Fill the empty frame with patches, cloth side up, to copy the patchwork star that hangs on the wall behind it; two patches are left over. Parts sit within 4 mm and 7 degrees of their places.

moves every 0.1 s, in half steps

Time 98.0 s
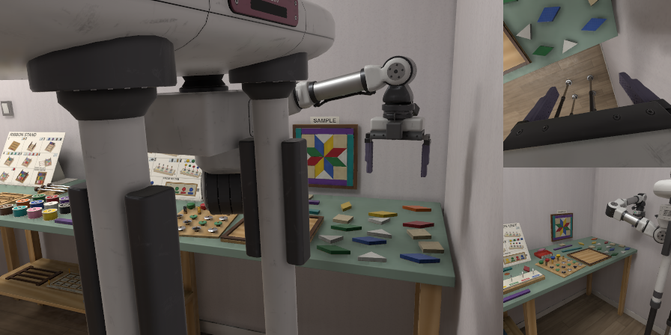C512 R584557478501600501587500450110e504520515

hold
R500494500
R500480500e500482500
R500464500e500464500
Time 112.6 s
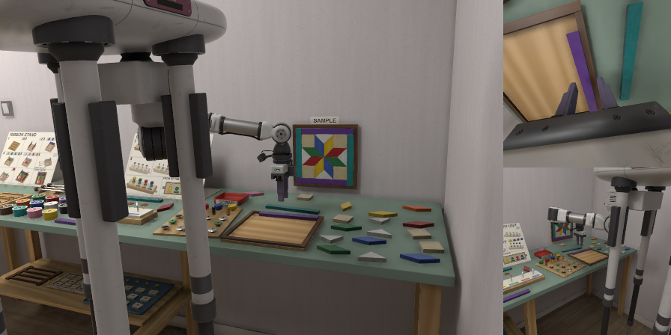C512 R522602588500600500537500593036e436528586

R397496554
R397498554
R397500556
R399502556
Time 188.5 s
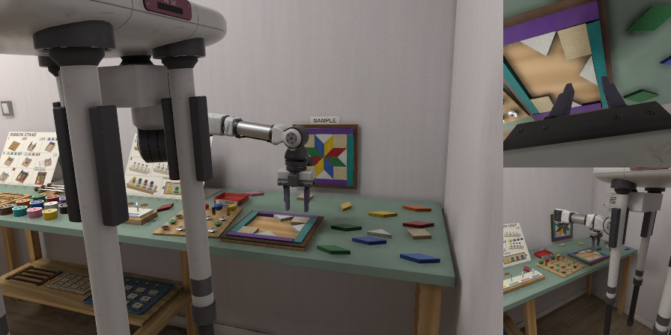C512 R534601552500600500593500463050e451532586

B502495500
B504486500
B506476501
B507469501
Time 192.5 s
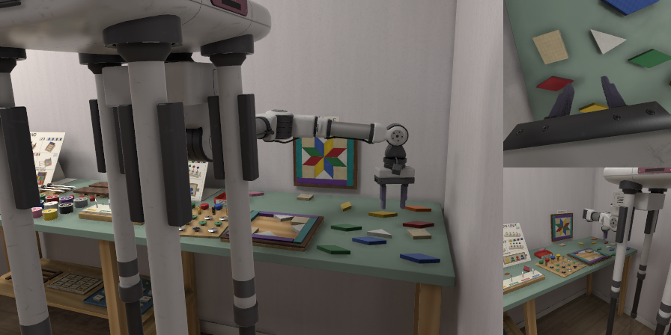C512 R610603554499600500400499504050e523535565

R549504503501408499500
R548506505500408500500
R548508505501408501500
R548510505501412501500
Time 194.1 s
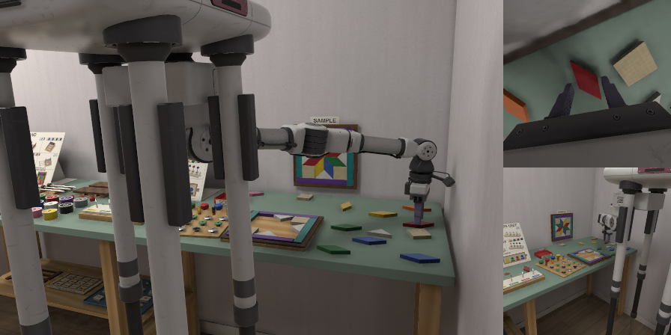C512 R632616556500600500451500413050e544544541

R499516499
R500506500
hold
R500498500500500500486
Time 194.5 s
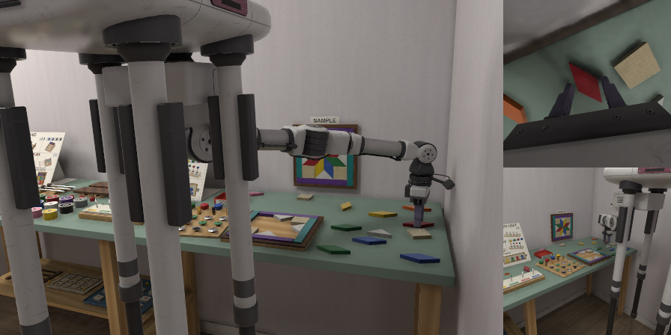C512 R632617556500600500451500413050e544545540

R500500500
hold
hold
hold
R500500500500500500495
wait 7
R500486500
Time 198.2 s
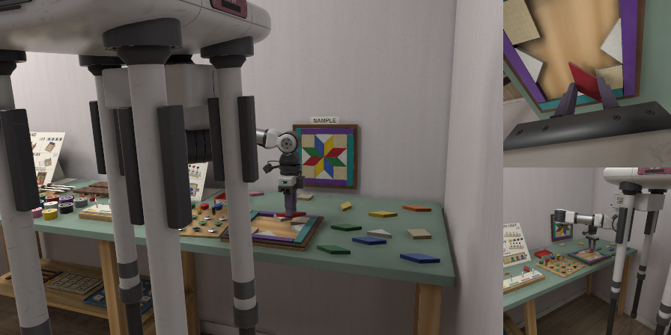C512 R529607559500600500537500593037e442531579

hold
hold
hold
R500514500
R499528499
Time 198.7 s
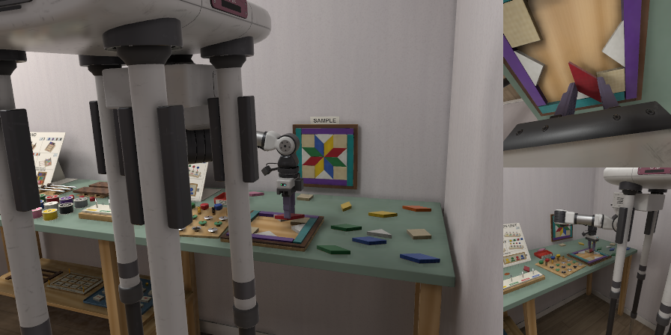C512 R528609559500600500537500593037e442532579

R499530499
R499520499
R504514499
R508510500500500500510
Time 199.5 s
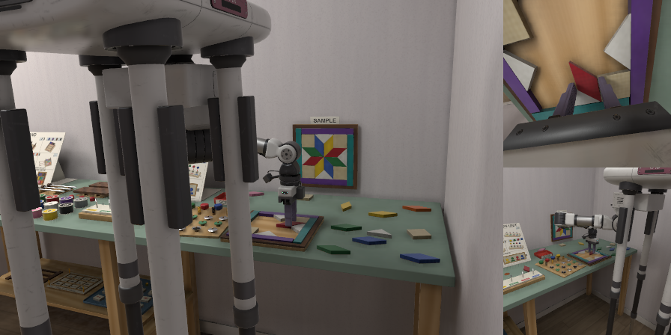C512 R529615559500600500537500593042e444535580

hold
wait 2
R500486500
R503472500500500500507
R520454495500502500500
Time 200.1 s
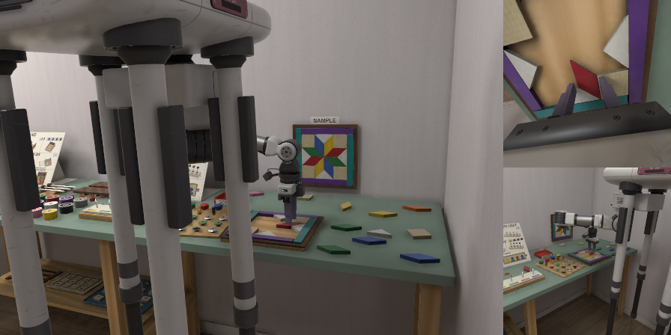C512 R529612559500600500537500593042e444534580

R543446490500504500500
R571458483501506501500
R594478475501506501500
R607494471500506500500
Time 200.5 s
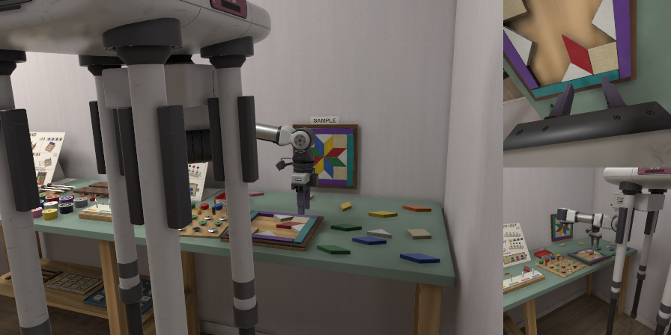C512 R542604555500600500540500591049e458530582

R609498473500506500500
R607500474
R609502473500504500500e609518491
R609502473499506499500
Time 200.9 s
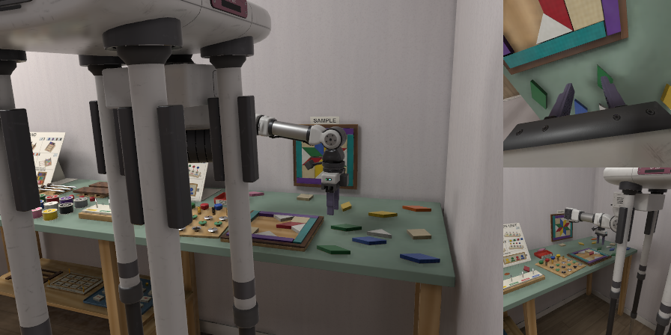C512 R565603550499600500543500590049e482532582

R606504473501506499500
R604508474501506499500
R603510475501506499500
R589518478
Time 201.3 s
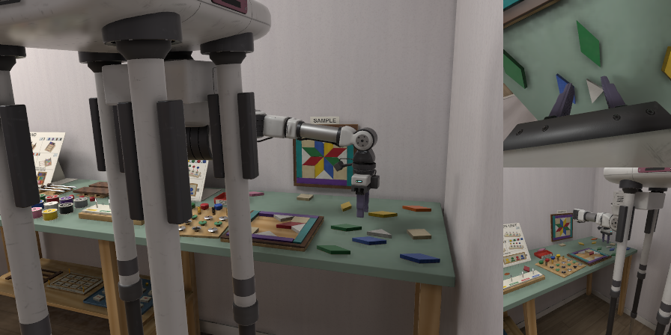C512 R587604545499600500547500588049e503535576

R569526483
R543530490
R523528495
R509518497
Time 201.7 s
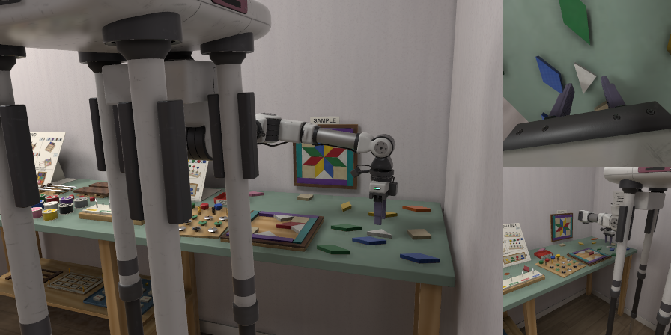C512 R597610542500600500548500588049e513538571

hold
hold
hold
R499516501
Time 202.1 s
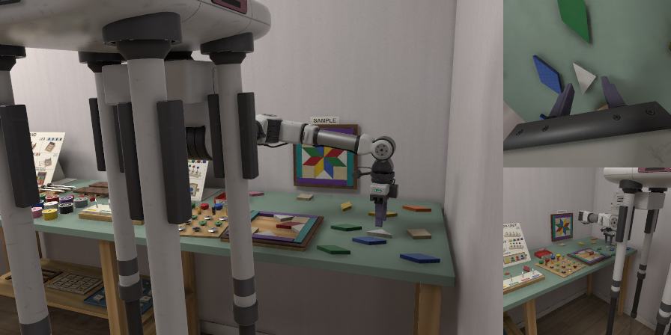C512 R597611542500600500548500588049e513538571

R499532501
R499538501
R500530500
R501516499500502500500
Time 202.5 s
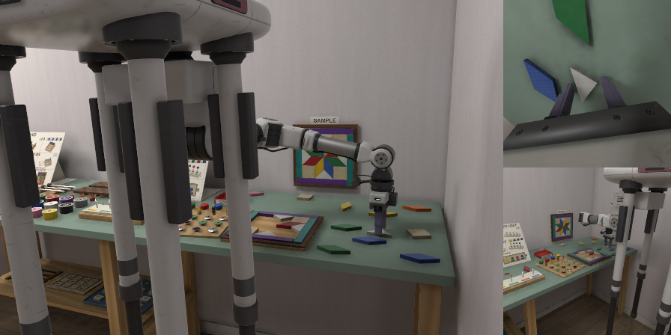C512 R597618542500600500548500588049e513542571

hold
R500500500
R499500501500500500486
hold
R500500500
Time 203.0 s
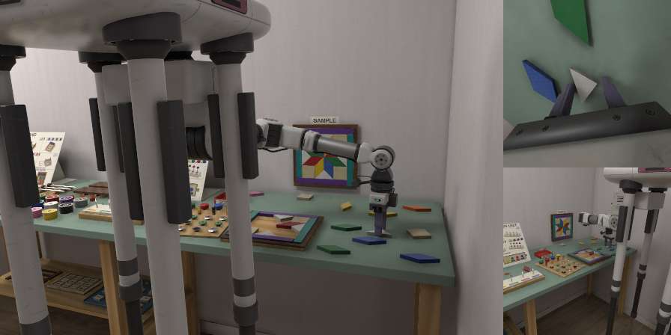C512 R597618542500600500549500587049e513542571

hold
hold
hold
R500500500500500500495
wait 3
R500488500
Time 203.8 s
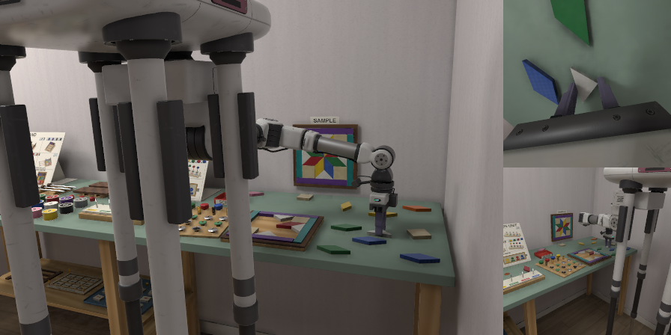C512 R597618542500600500549500587037e513542570

R497470500500502500500
R491444503500514500500
R479430506500528500500
R446440515499538501500
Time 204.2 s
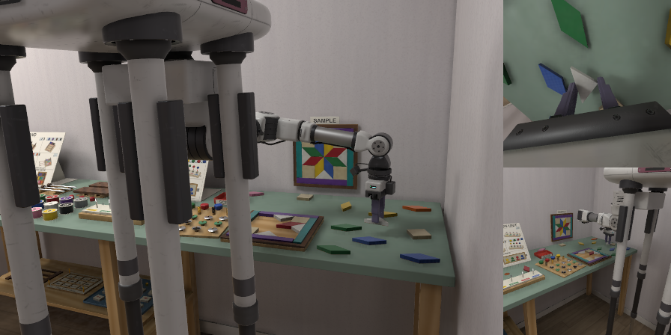C512 R595608542500600501557499582037e511536572

R416462521497544500500
R399482526497544500500
R394492527500544500500e398498534
R391498527500544500500
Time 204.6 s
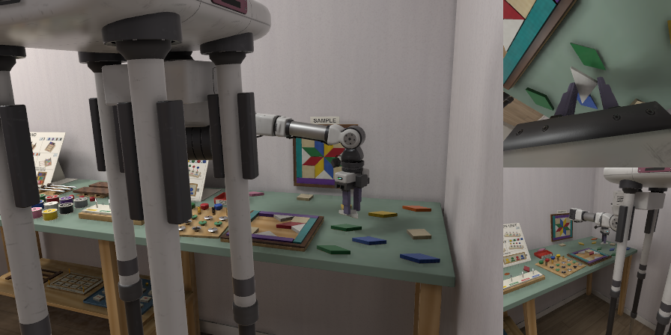C512 R576603547501600500579499561037e493533580

R391500527499546501500
R391500527499544501500
R393500526500544500500
R394500527500544500500
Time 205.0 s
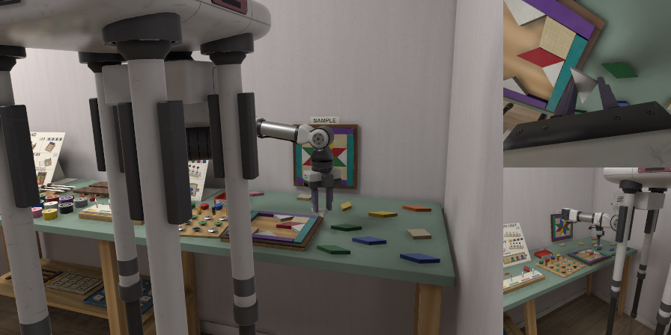C512 R551603553501600500596499529037e470531583

R394500527500544500500
R394500527500544500500
R394500527500544500500
R396500526500546503500e387490469
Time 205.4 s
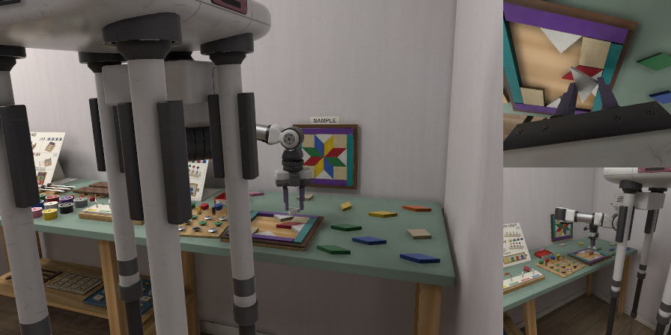C512 R529603559501600500600499498037e445529580

R394500524500546503500
R396502526500544500500
R399506526500542500500
R411514522500532500500
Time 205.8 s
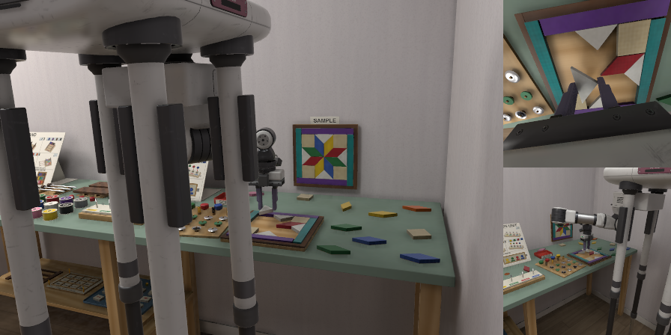C512 R508604564500600500595500468037e422527570

R429518517500520500500
R453522514
R473524509
R490518504
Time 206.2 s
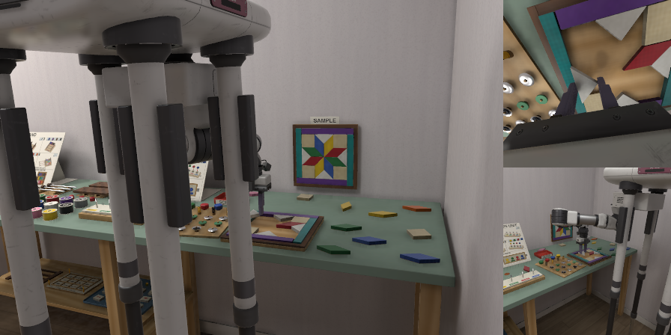C512 R499608566500600500593500463037e412527563

hold
R500500500
hold
R500502500
R499512499
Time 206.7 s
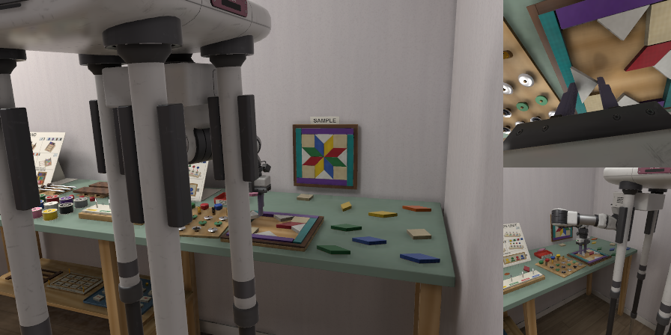C512 R499609566500600500593500463037e412527563

R497524497
R497524497
R499520499
R499514499
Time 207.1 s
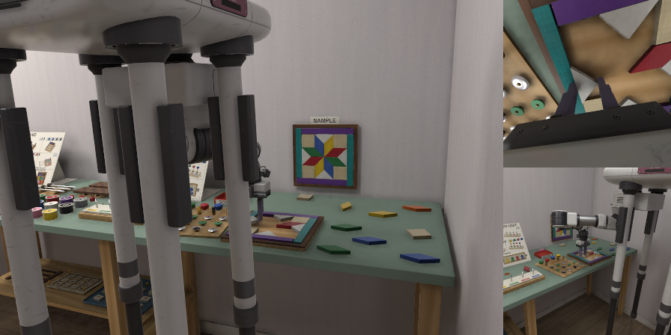C512 R498614566500600500593500463037e412530563

R497512500500500500510
R497506500500500500506
hold
hold
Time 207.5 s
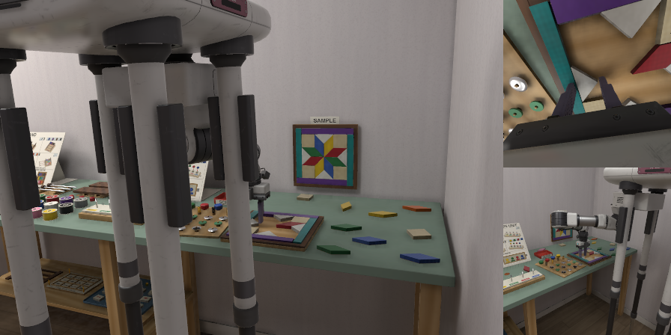C512 R498615566500600500593500463043e412530563

hold
hold
R500486500
R501470504500502500519
R512452519e508480503
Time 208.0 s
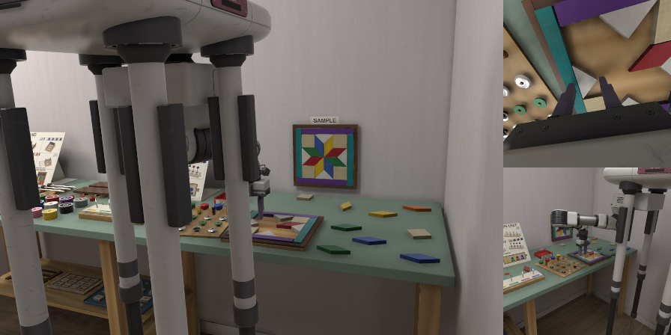C512 R498611566500600500593500462043e411528563

R525446539500502500500e524480514
R544460565500502500500e537488528
R556480584500504500500e559498540
R563496591e565508543
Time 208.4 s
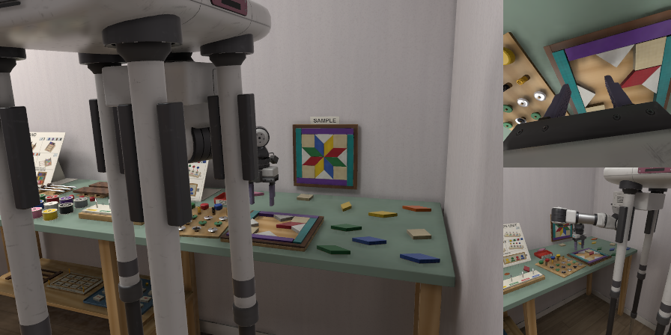C512 R507603580500600500592500461062e418526568

R563500594500504500500e568510541
R563502594e571512538
R566500594500502500500e578514537
R566502594501502501500
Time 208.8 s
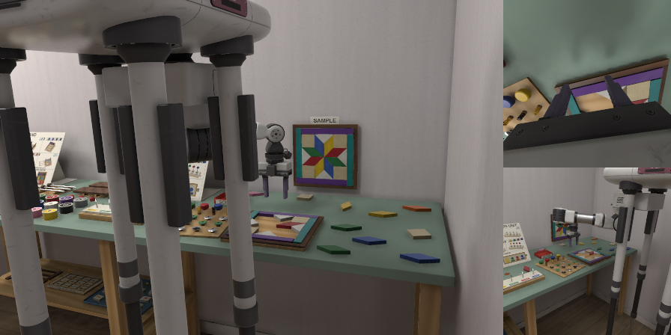C512 R521603600500600499591500459062e433528576

R563502594503504500500
R563502594501504499500
R563502594501504499500
R564504596
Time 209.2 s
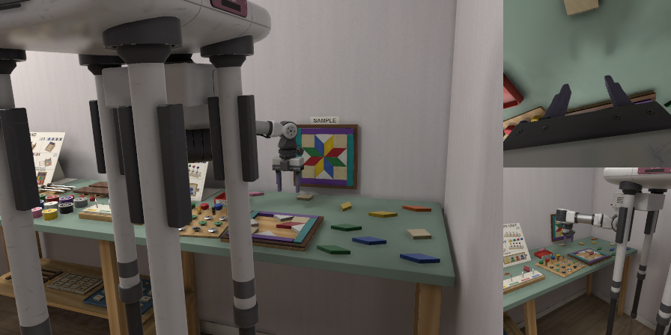C512 R534603619500600499590500456062e451531581

R563504594501502501500
R563506594501504501500
R562508593
R554516581
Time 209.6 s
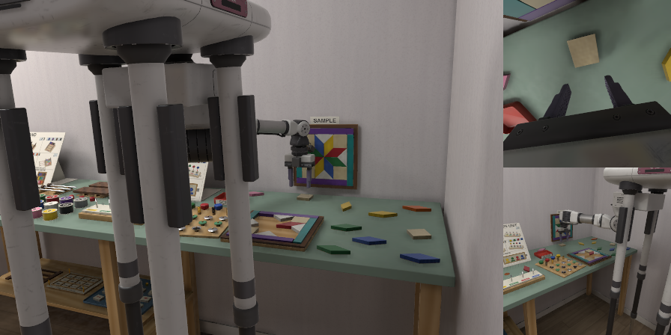C512 R545604636499600499589500455062e474535583

R544522565
R528530542
R515528525
R504520513
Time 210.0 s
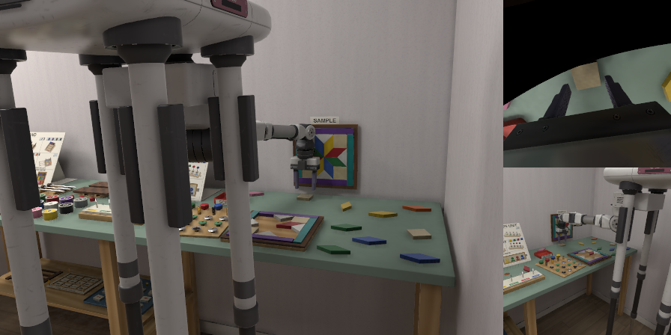C512 R552610646500600499589500455062e491540580

hold
hold
hold
R497516500
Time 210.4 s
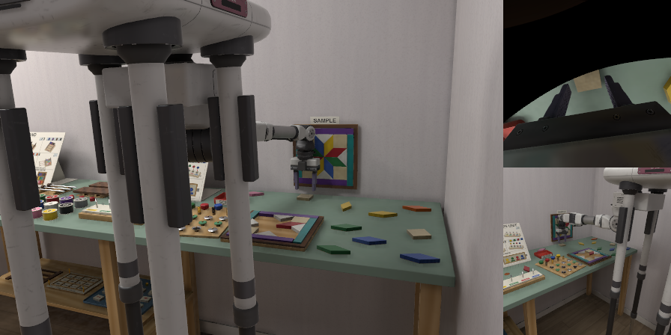C512 R552610646500600500589500455062e492541580

R496532498
R497538497500502500500
R499530499
R500516500
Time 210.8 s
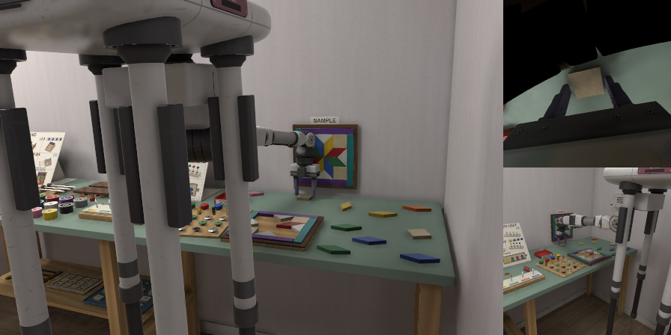C512 R551617646500600500589500454062e492544580

hold
hold
R500500500500500500490
hold
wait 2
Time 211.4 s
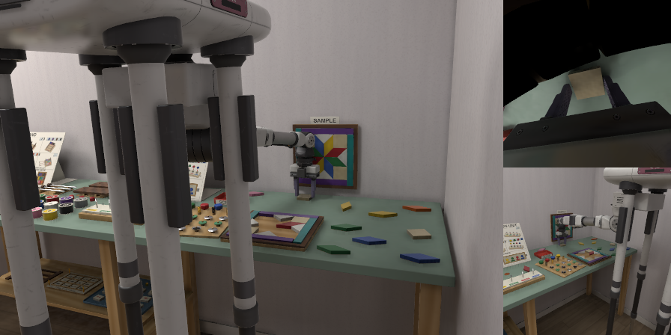C512 R551617646500600500589500454054e492544579

hold
hold
R500500500500500500495
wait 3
R500488500
R499470499
R495444491500498500500
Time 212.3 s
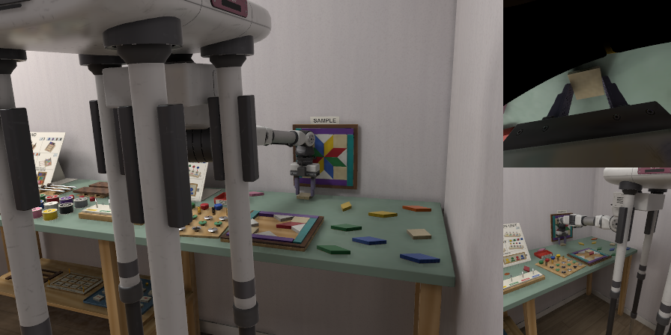C512 R551614646500600500589500454054e491543580

R487428480500496500500
R469438455
R452462430499496499500
R438484413
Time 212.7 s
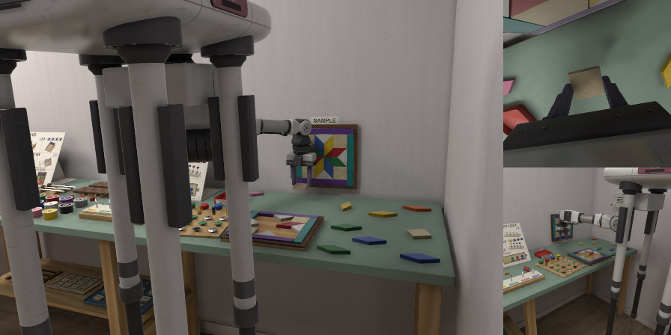C512 R546603637500600501590501456054e474535583

R435492407497496500500
R437498406497496500500
R437500406
R437500406500496500500
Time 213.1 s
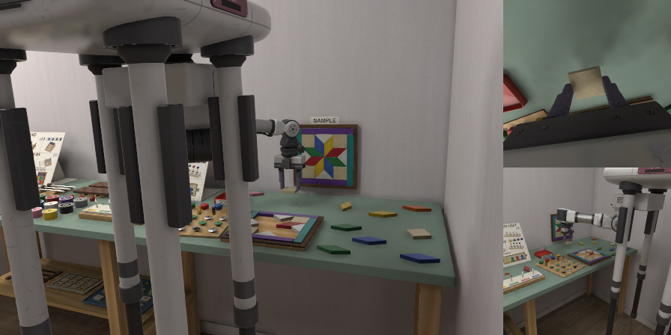C512 R533602618500600501591500458054e451531581

R437498406499496501500
R437500406497496500500
R437500409497496500500
R437504409
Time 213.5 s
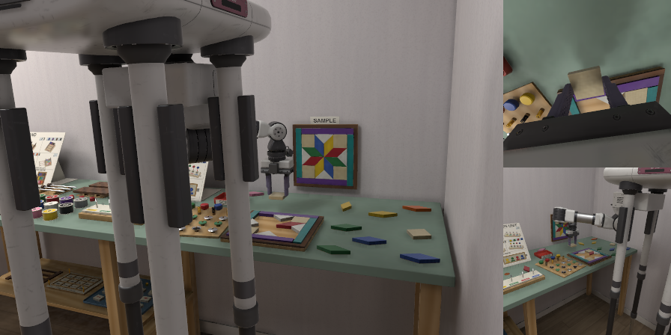C512 R520602599500600500592500461054e434527576

R438508410500496500500
R448514420e442504470
R457520436
R473526459
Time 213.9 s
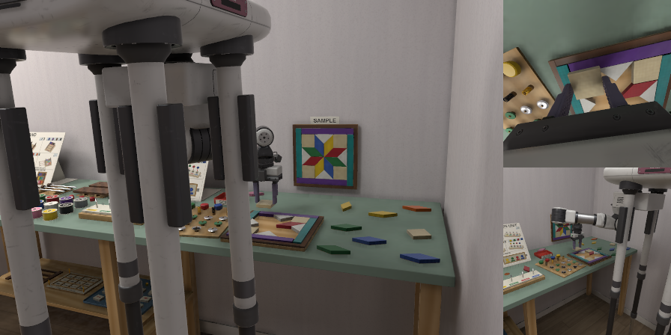C512 R509605583500600501593500463054e421527570

R484528477
R493520490
hold
hold
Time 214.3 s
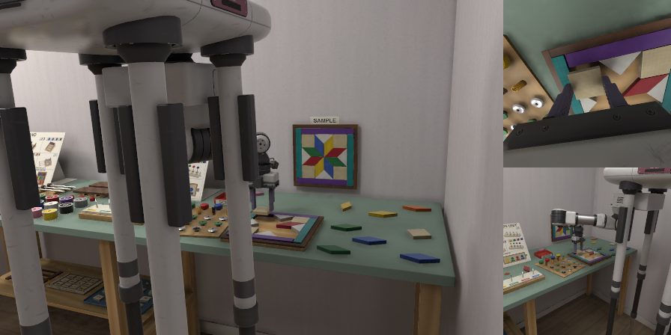C512 R506609580500600500593500463054e420529569

hold
R503510500
R503520500
R501524501
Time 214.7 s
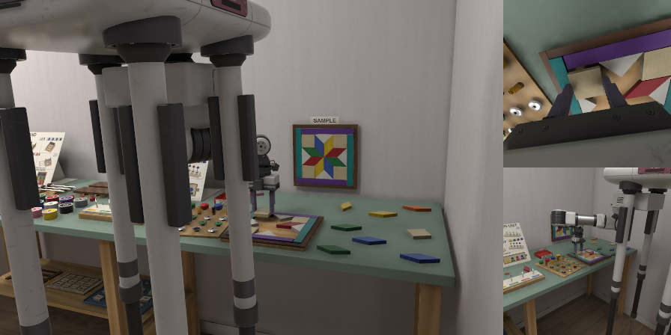C512 R507611580500600500593500463054e420530569

R500518503
R497516503
R496512504500500500510
R497508503500500500505
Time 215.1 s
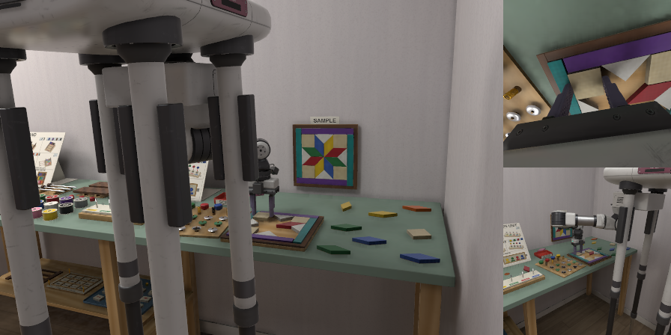C512 R506614581500600500593500463054e420531569

hold
hold
hold
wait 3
R499486501500496500500
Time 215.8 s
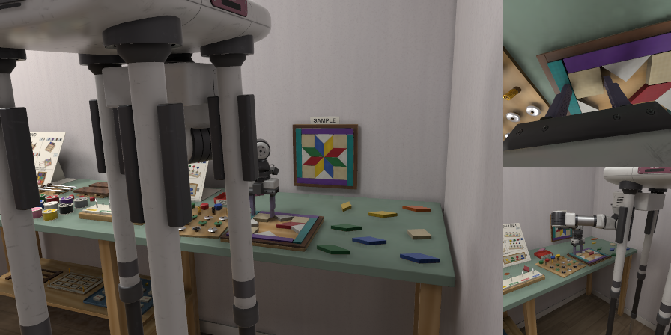C512 R506615581500600500593500463059e420532569

R497470503500490500491
R481452512500468500500
R458446523499444501500
R431458537499428501500
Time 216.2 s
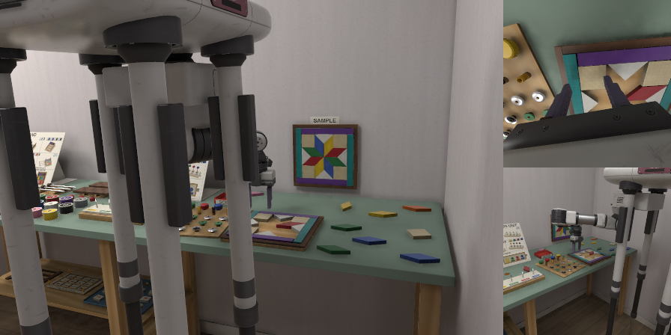C512 R502606583500600500599500484058e416527566

R413478548500424500500
R402494553500422500500e433498442
R400498554500422500500e440504444
R399500553499422501500
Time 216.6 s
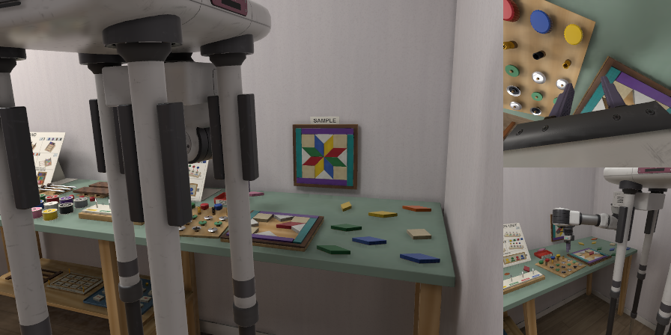C512 R483603593500600500593500538050e403525555

R400500554500422503500
R400502554501420501500
R400502554500422500500
R398502554500422500500
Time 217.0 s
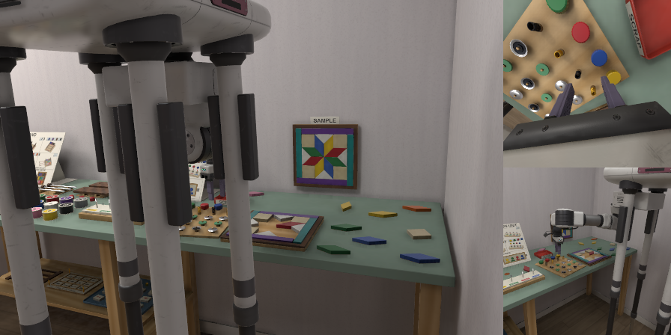C512 R462603604500600500558500581050e396525546

R400500554499422501500
R400500554500422503500
R400500554501422501500
R399502553501422501500
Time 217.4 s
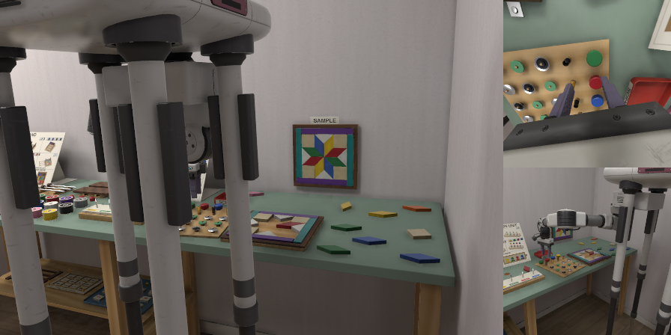C512 R441603615500600500506500600050e393525542

R400502554500422500500
R402506553499422501500
R405510550500426503500
R418518544501446501500
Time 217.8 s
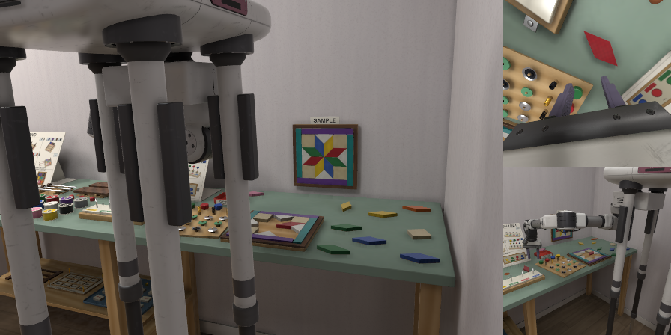C512 R421604626500600499452501588050e393527543

R435524536501470501500
R459530524501488501500
R478528512
R493518504
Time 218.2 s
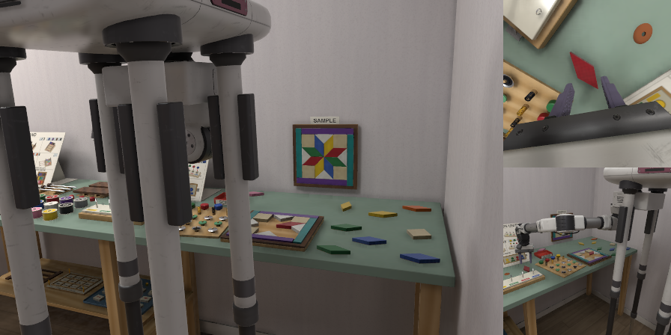C512 R411609631500600500440500580050e394531545

R499508501
R500502500500500500500
R500500500
R500500500
